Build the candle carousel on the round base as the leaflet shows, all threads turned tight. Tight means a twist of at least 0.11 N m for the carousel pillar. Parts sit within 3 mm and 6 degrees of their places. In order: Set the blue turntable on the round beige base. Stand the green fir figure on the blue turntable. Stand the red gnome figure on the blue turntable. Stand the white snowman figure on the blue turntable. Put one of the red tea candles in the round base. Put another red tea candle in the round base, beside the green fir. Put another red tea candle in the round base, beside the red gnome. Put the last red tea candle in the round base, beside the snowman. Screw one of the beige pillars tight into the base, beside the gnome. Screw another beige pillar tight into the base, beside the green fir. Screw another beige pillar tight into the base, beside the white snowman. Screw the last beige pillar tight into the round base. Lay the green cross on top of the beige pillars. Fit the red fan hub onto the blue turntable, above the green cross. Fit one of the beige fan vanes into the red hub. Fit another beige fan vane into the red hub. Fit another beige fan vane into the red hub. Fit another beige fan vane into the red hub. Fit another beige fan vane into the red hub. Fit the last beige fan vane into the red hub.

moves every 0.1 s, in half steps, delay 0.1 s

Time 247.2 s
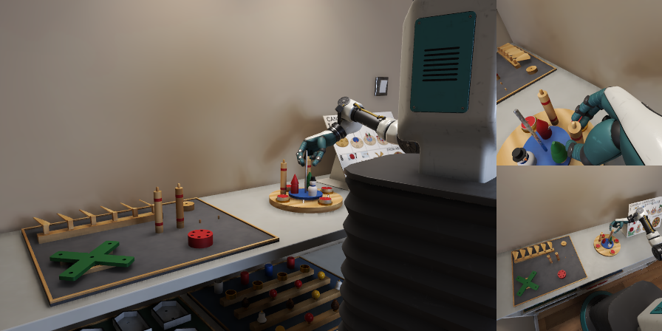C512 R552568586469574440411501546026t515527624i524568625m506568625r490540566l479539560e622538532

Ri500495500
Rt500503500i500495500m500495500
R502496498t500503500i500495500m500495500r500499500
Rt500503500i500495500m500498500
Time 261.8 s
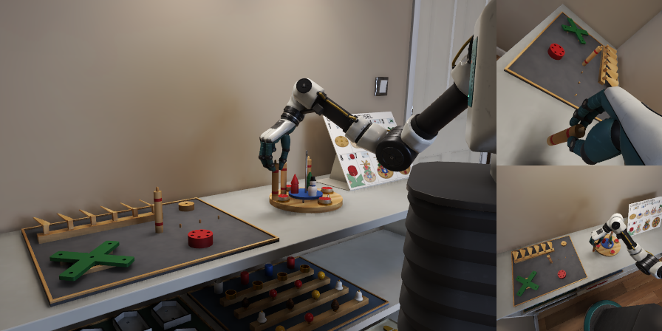C512 R523561539500600501412500452012t515532624i524559625m506559625r490543556l478542551e601542508

R596502545500470500500
R578508534500476500500
R549508520500486500500
R520502507
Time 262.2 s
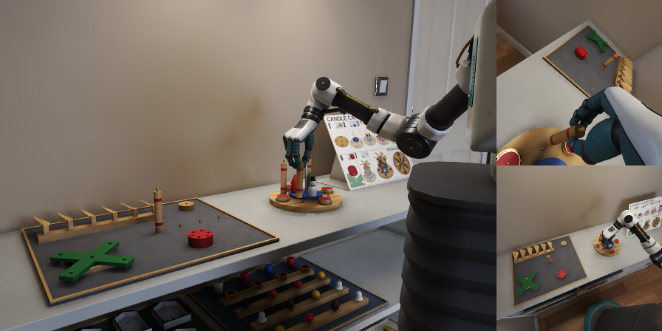C512 R541563548500600501424500435012t515532624i524559625m506559625r490543556l478542551e617535518

hold
R500496498498500498500
R500496498
hold
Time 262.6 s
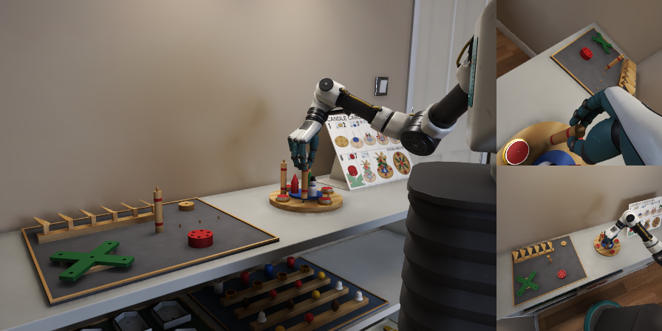C512 R544563549500600500425500433012t515532624i524559625m506559625r490543556l478542551e619534519

R500498496502500500500
R498500496
R496504496504500500500
R496504498
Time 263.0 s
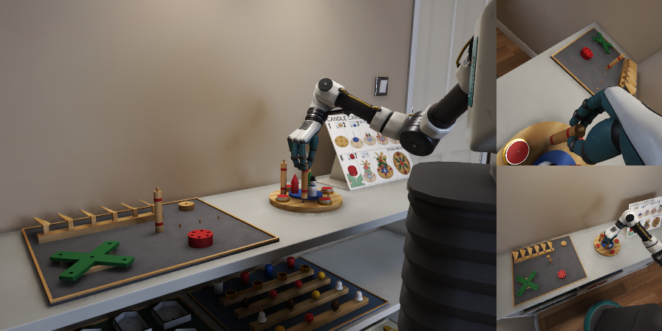C512 R544563549500600500426500433012t515532624i524559625m506559625r490543556l478542551e618535518

R498502498
R502502498
R502502498
R502502498
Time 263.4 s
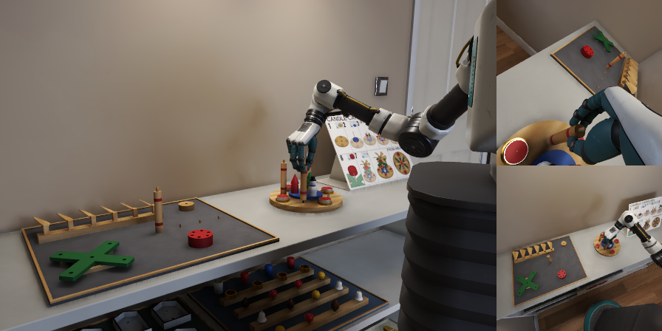C512 R543565549500600501425501433012t515532624i524559625m506559625r490543556l478542551e617536518

R500502498
hold
hold
R502496496t499511497
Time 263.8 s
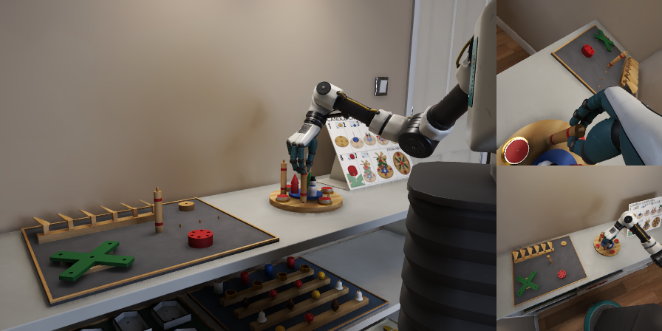C512 R543566549500600501426501433012t515532624i524559625m506559625r490543556l478542551e617536517

hold
hold
R500498498t500510498i499495499
R500502498500502500500
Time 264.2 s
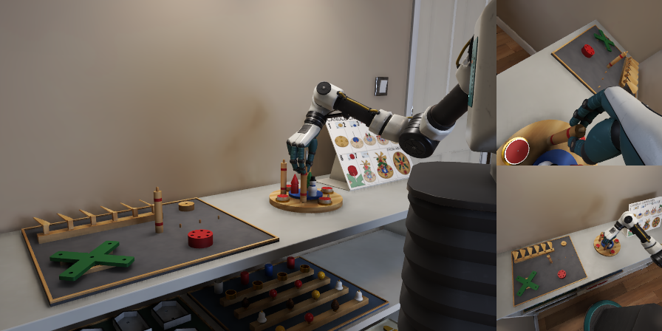C512 R543566549500600501426501433012t514532624i524558625m506559625r490543556l478542551e617536517

R500502498500528500500t501509498i499496499
R502500498500568500500
R502500500500596502500
R502500500500604502500
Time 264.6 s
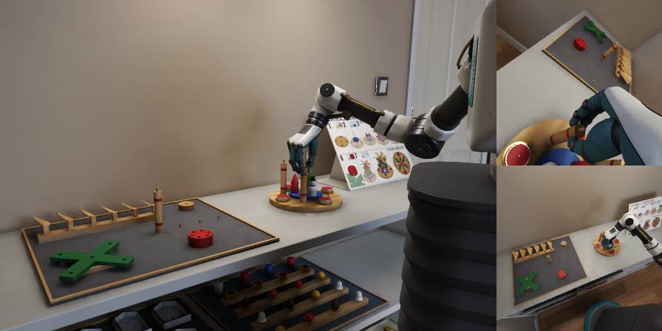C512 R543566549501600501414501449012t514532624i524558626m506559625r490543556l478542551e624536517

R502500498500602502500m500495498
R500500498500604502500t501508497
R500500498502606502500
R502500498502608502500
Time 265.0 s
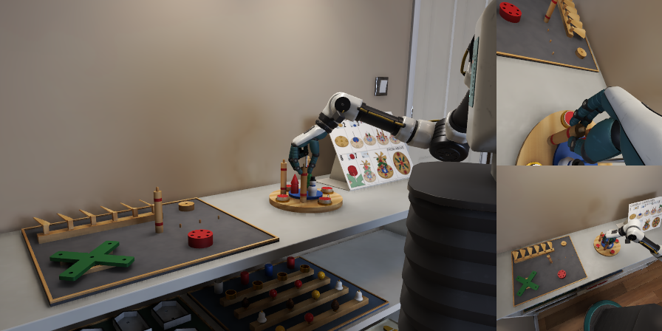C512 R543566549501600501401500516012t514532624i524559626m506560625r490543556l478542551e636540514

R502500500502610500500
R502498500500612500500
R502498498500616500500
R502498498500620500500
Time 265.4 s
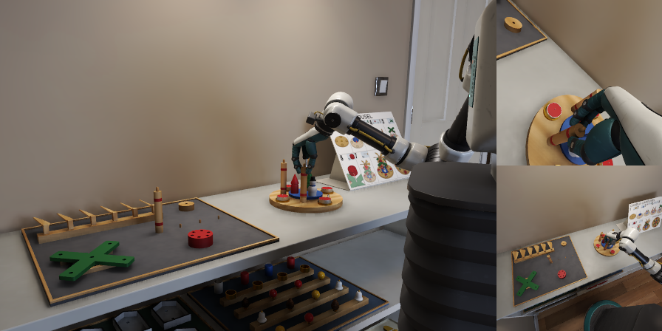C512 R543567550499600501438499579012t515532624i524559626m506559625r490543556l478542551e622555497

R504498498500622498500
R502498496502580498500t500505499i500497499m500498499
R502498496502492498500t500501500i500499500m500500501
R504498498502418498500t500498500i500502500m500502500
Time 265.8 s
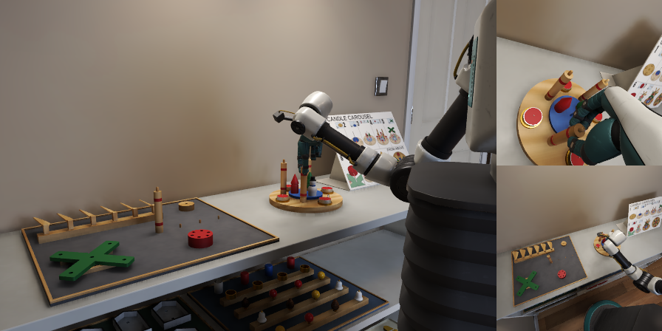C512 R543567549500600501508499600013t514531624i524559626m506559625r490543556l478542551e599558484

R504498498500386498500t500497500i500503500m500503500
R502496496500382498500
R498496494500384500500t500499500
R498496492500386500500t500502500i499500500
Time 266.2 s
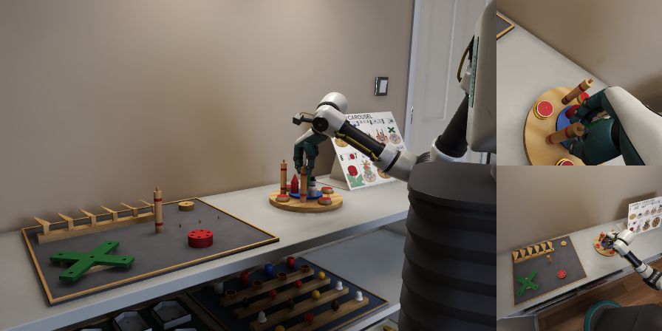C512 R544567550501600501456499590018t514529624i524562626m506562625r490543556l478542551e618557494

R498494492498388500500
R500494494498390500500
R500494496498394502500
R500494498498396502500i500498499
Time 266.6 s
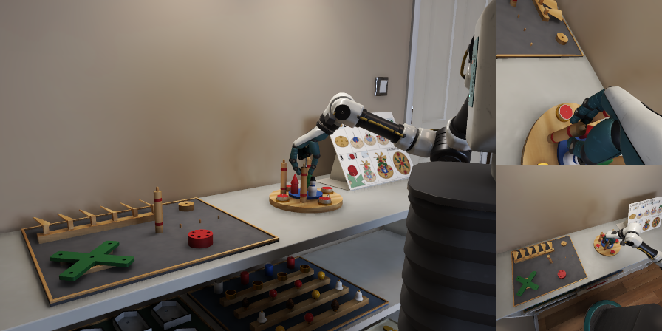C512 R544567549502600502403502525018t514530624i523564626m506563626r490543556l478542551e635542512

R500494498498396502500t501504500i500497499r500497510l501497509
R498494498498392500500
R498494496498402500500t500504500
R498494496498438502500t500503500
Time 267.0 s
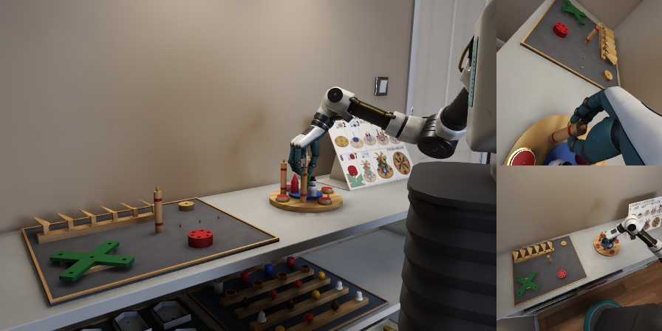C512 R544567550501600502410502456016t515533624i524563626m506564626r490540563l479539558e626536517

R500494496t500502499i500498499m500497499
R502494496500496500500t500507498i500496499m500496498r500500498l500500498
Rt500509497m500495498r500500497
Rl501500497
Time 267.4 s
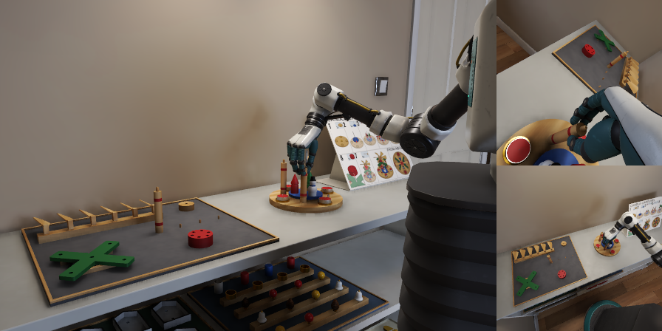C512 R543567550500600501426501433014t515533624i524562625m506563625r490540565l479539560e618536517

Rt500506498i499498499m500497499r500500497
Rr500500497l501500497
hold
R500494496i500498500r500501497l500500498
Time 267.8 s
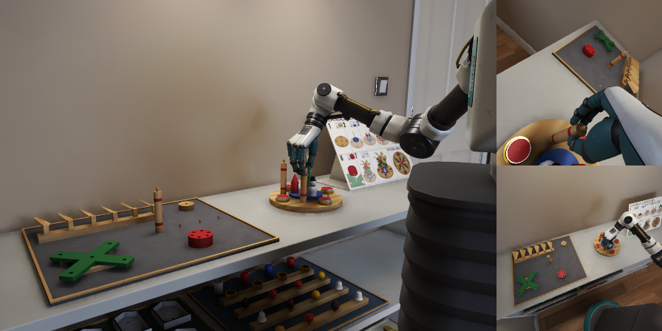C512 R543567549500600501426501433013t515533624i524561625m506562625r490540561l479539556e618536517

hold
Rt500507498l500501499
Rr499501499l500501499
Rr499501499l500501499
R500494498500502500500t500508498l500501499
R500494498500530500500m500497499r500501499l500501499
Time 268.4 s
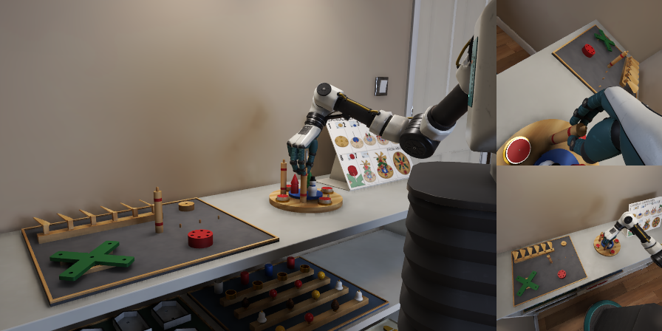C512 R543567549500600501426501433013t515533624i524561625m506562625r490542558l479540553e618536517

R500494498502568500500i499498499r500501499l500501499
R502494496502594502500t500509497i499497499r500501499l500501498
R502494494500602502500t501510498i499496499m500496499r500501499
R502496494500602502500
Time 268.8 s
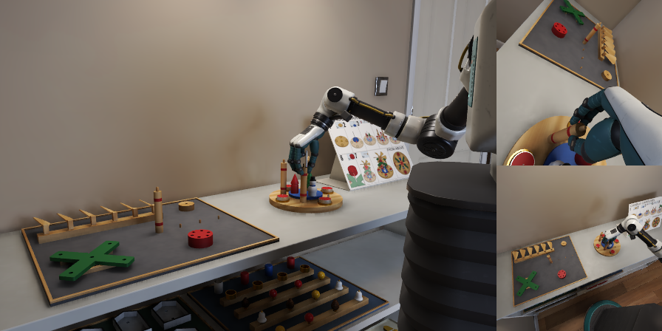C512 R543567550501600502403501474013t514534624i524561625m507562625r490543557l478542552e629536517

R500496496500602502500t502509498r500500499
R498496496500606502500
R498496496500608502500
R498496496502610500500
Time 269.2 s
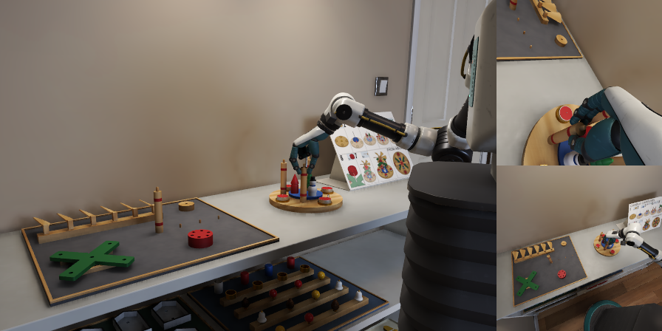C512 R543567549500600501406500534013t514534624i524561626m507562626r490543556l478542551e636543511

R498496498502612500500
R498496498500614500500
R500496498500618498500
R500498498500620498500t503509497m499496498
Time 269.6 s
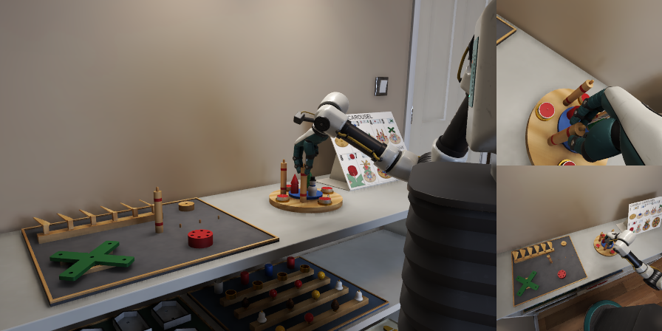C512 R543567549498600501464499593013t514534624i524561626m507562626r490543556l478542551e616558492

R500496496500580498500t501505498i500498499m500498499
R500496496500494496500t500501500i500499500m500501500
R502496498500420496500t500498500i500502500m501502500
R504496498500388498500t500496500i500504500m500504500
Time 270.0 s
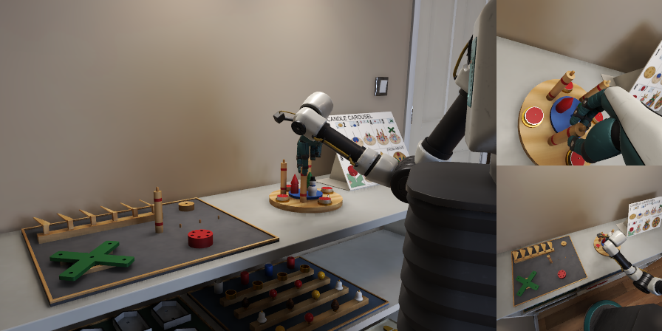C512 R543567549499600501501499600014t514533624i524561625m507562626r490543556l478542551e600558484

R504498498500382498500i500504500
R502498496500384498500m500502500
R500498494500386498500r500500503l500499501
R500498494498390498500i500499500m500499500r500499504l501498505
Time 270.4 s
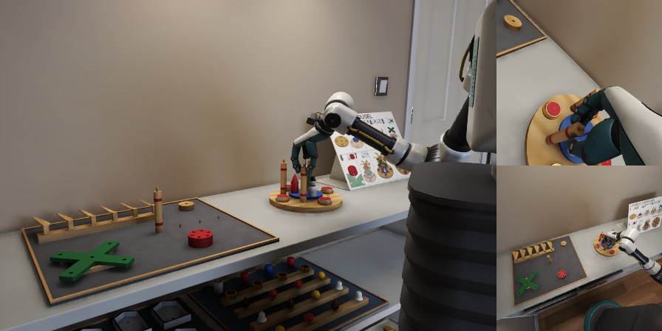C512 R543567549501600502424499565021t515529624i524565626m507566625r490543556l478542551e624554499

R500498496498394498500r500496505l500499504
R500498500498396500500r500498505l501498504
R500496500496398500500r500500504l501498503
R500496500498396500500t500505500i500494500m500494500r500500504l501499504
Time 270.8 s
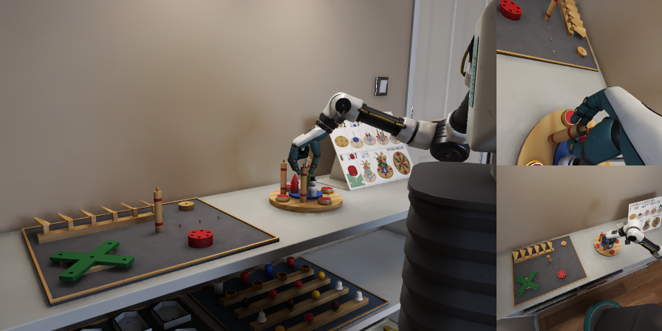C512 R543567549501600502400501508021t515529624i524564626m507565625r490540562l478540555e636539514

R498496500498392500500r500500503
R498496498498414500500t500505500i500494500m499500500
R500496498498486500500t500501500i499497499m499499499
R504496496500560500500t501505498i499496498m500497498
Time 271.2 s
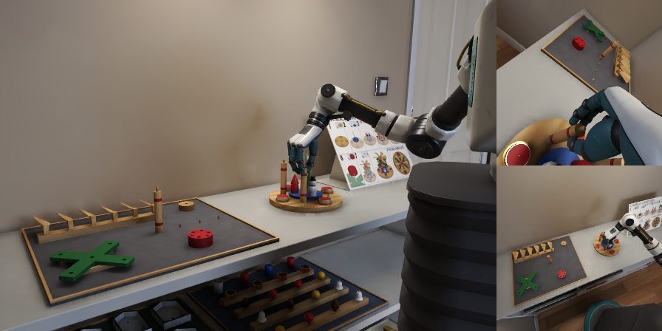C512 R543567550500600501419501441015t515531625i525560626m506562626r490540566l479539559e622536518

R506496496500598500500t501510497i499495498m500494498r500500497l500500498
R504494496500602502500t501507498i499496499l501500497
R500496496500602502500t501507498i499495499r500500497
R498496496502604502500t501507498m500493497r500500497l501501497
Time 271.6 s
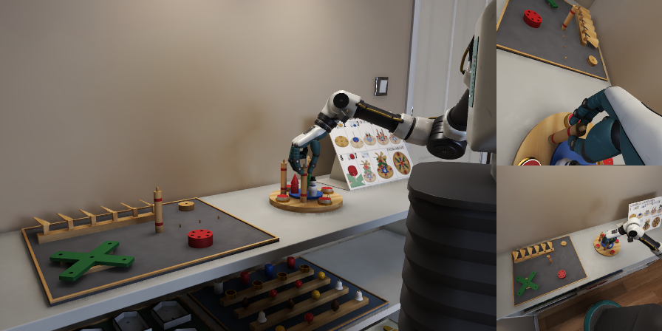C512 R544567549501600501400501500013t515533624i524560626m506562626r490540563l479539557e635537516

R498496496502606502500t501508498i499494498r500500497
R498496498502610502500r500500497l500500498
R498494498502612502500r500500497l500500498
R498496498502614500500m499494498l500500498
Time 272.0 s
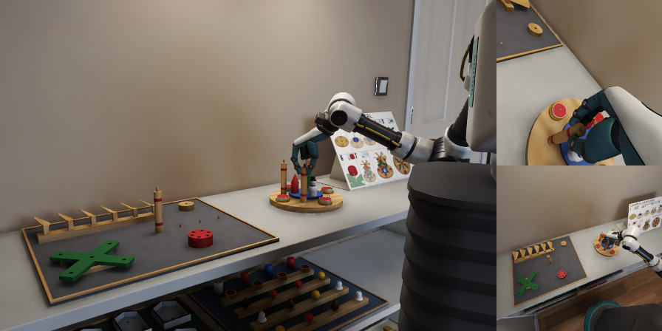C512 R543567549500600501425499566012t515533624i525559626m507561625r490540560l479539554e631550504

R500496496500616500500
R500496496500618498500i499496499r500501498l500501499
R500496496500612498500t501508498i499497499m500496499
R500496496502540498500t500503499i499499499m500499499r499500500
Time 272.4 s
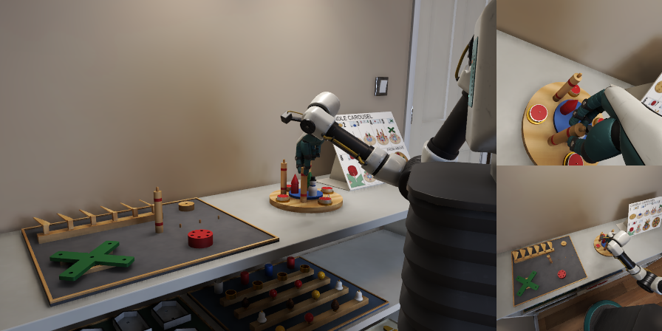C512 R543567549499600500494499600012t515533624i525559626m506560625r490541558l479540552e606559486

R500496498502452498500t500499500i500501500m500501500r500499501l500499501
R504496498500396498500t501497500i500503500m500503500
R504496498500384498500t500497500i500503500m500503500
R502496496500384498500
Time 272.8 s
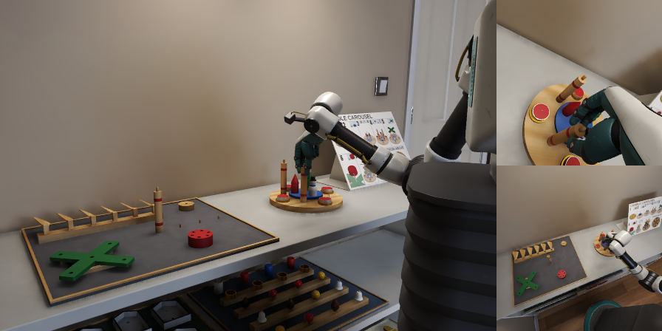C512 R543567549500600501474499597016t515531625i525561626m506562625r490540558l478540553e609559488

R498496496500386498500i500501500
R498496496500390500500
R500496496498392500500i500501500
R500496498498392500500i500502500r500500503l500500503
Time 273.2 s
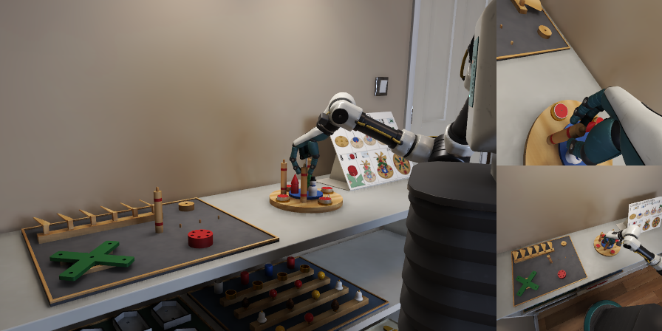C512 R543567549501600502409500542020t514529624i524563626m506564625r490540558l478539553e632548506

R500494500498396500500r500500504
R498494500498398500500t501505500i499494500m500495500r500500507l501500506
R498496500498394500500i499494500
R498496500498394500500t500505500i499494500m500495500
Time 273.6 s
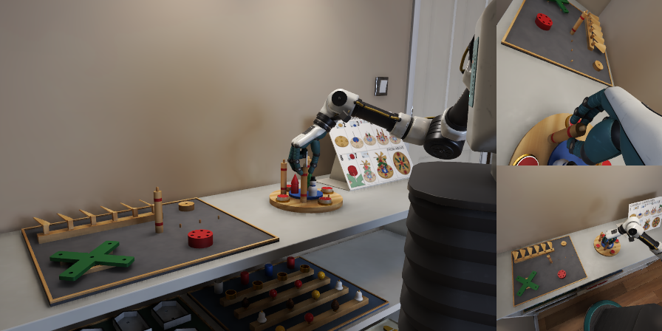C512 R544567549501600502404502473016t515531624i524562626m506562626r491540564l479539558e633537517

R498496498498420500500t500501499i500497499m500499499
R500494496498458500500t500505498i499495498m500498499r500500499l500500499
Rt500510497i499494498m500497498r500500497l500500497
Rt500510498i499496499
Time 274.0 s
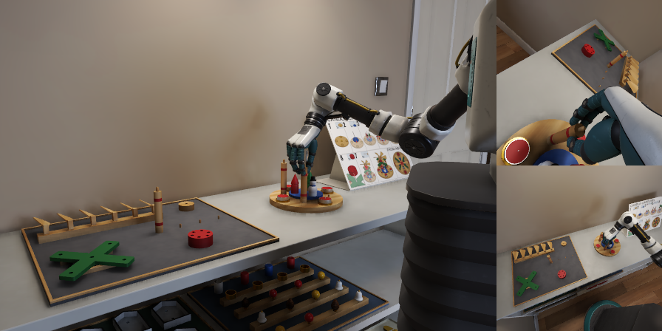C512 R543567549500600501425501433014t515531624i524560626m506560625r490540566l479539559e618536517

Rt500507498i499497499m500498499r500500497l501500497
R500496498502514500500r500500497
R500496498502550500500i499496499m500497499l500500498
R502494496502584502500r500501497l500500498
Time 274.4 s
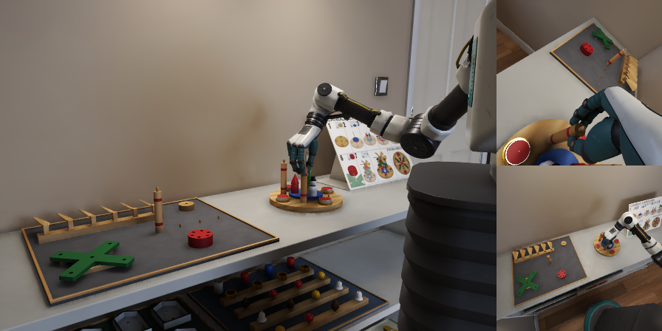C512 R543567550501600501421501438013t515532624i524560626m506560625r491540561l479539555e618536517

R502494496500598502500
R502496496500600502500r499501498l500501498
R500496496500602502500t502507498i499495498m500495498r499501498
R500496496500604502500t502508498i499494498
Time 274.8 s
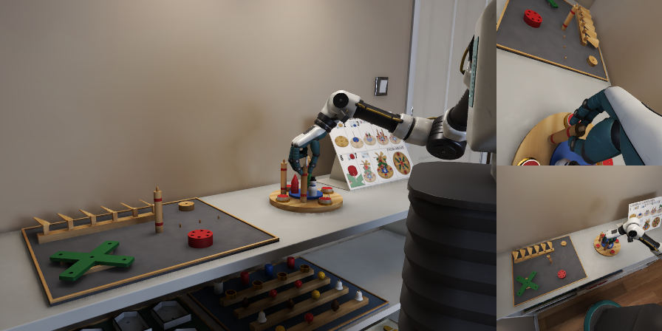C512 R543567549501600501400501499013t514533624i524561626m506561625r490541559l479540553e635537516

R498496496502606502500r500501498l500501499
R498496496502610502500l500501499
R498496496502612502500
R500496496500614500500r500501499l500501499
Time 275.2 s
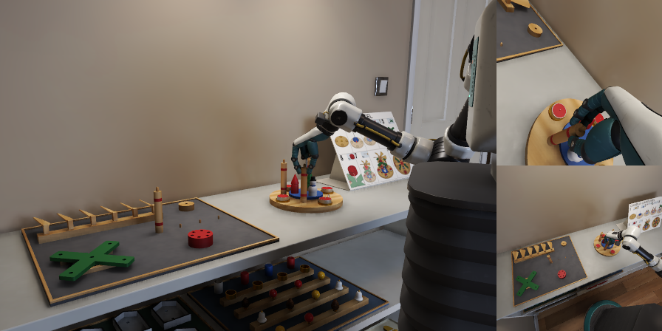C512 R543567549500600501419499559012t514533624i524560626m506560625r490542557l478541552e630550504

R500496496500616498500
R498496496500618498500
R498496496500610498500t501507499i499496499
R500496496502540498500t501503499i500499499m500499499
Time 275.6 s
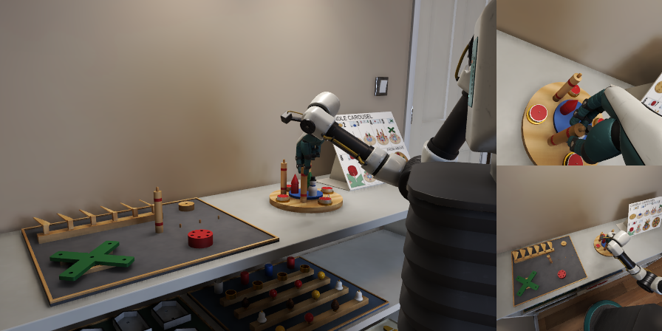C512 R543567549499600501494499600012t514532624i524560626m506560625r490542556l478542551e606559486

R500496496502452496500t500499500i500501500m500501500
R504496498500396496500t501497500i500503500m500503500
R504496498500382498500i500503500
R502496496500382498500
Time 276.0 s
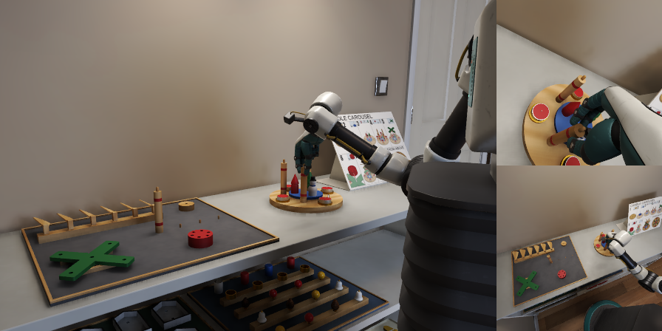C512 R543567549500600501464499593017t515530624i524562626m506562625r490542556l478542551e608559488

R500498494500386498500i500502500m500501500r500500501l500500501
R498496496498390500500r500499502l500498503
R500496496498392500500r500498506l501497505
R500496498498394500500r500499504l501499503
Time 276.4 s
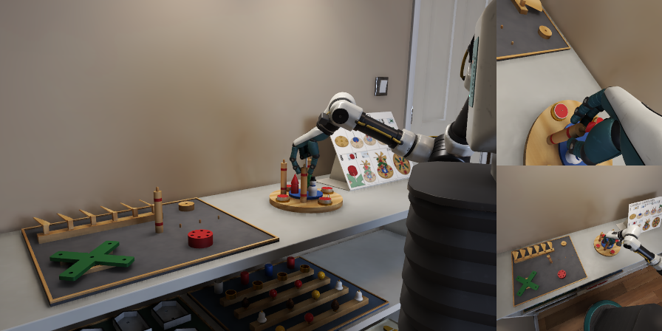C512 R543567549501600502414500550020t515529624i524564626m506564625r490542557l478542552e632548506

R500498498498396500500l500500502
R498496500498398500500t500505500i500495500m500495500r500500505l500499504
R498496502498396500500i500494500r500499505
R498496500498392500500t500505500i500494500m500495500
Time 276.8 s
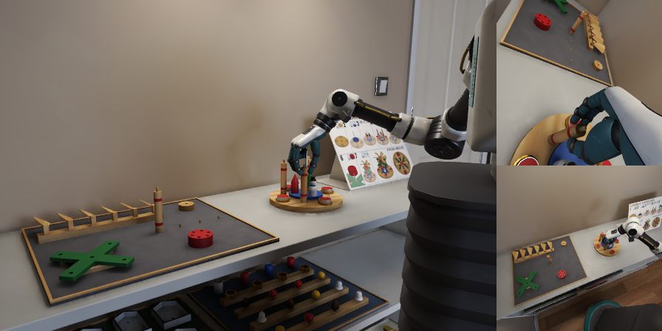C512 R543567549501600502404501473016t515531624i524562626m506562626r490541564l478539558e633537517

R500496498498448500500t500502499i500498499m500499499
R500496496500526500500t501506498i499496498m500498498r500500499l501501499
R504496496500584500500t500509497r500500497l501501497
R504494496500602502500t500507498i499497499
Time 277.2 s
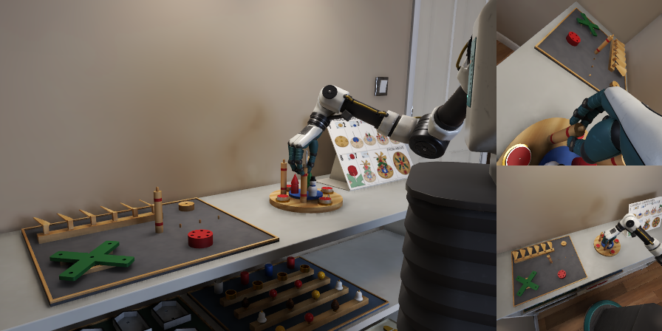C512 R543567550501600501409502458013t515532624i524560625m506560625r490540565l479539559e625536518

R502494496500602502500t502506498r500500497l500500498
R498494496502604502500i499495499m500496499r500500497l500500498
R498496494502604502500t503507498i499494498m500495498l500500498
R498496496502608502500r500500497l501501498
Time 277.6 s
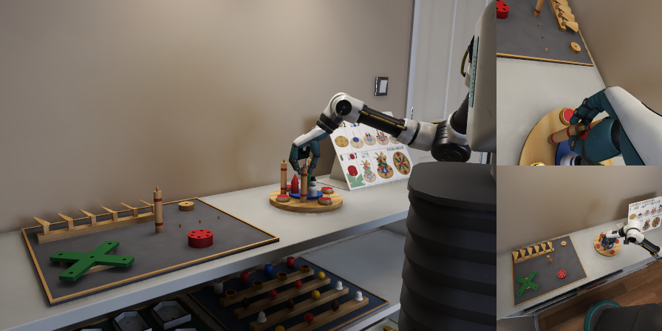C512 R543567549501600501403501526013t514533624i524561626m506561625r490540561l479540555e637540514

R498494496502612502500l501501498
R498494496502612502500m500496499r500501497l500501498
R498494496500614500500l500500498
R498494498500618500500
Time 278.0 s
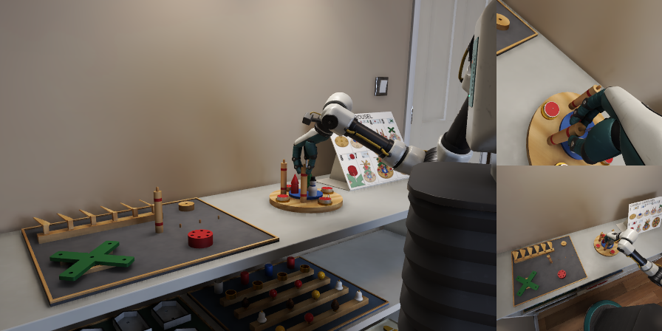C512 R543567549499600501439499579012t514533624i524560625m506561625r491540559l479541553e622556497

R498496496500622498500r499501499l500501499
R498494496502580498500t501505499i499498499m500498499r500501499l500501500
R500494496502492498500t500501500i500500501m500501500r500500501l500500501
R502496498502420498500t500498500i500502500m500502500r500499501
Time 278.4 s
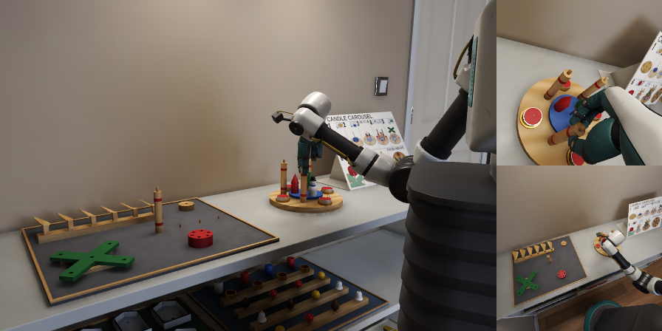C512 R543567549500600501507499600013t514533624i524561625m506561625r490541557l478541552e599558484

R504496498502388498500t501498500i500502500m500502500
R502496498500384498500
R500494498500384498500i500501500
R500496496498386500500t500501500
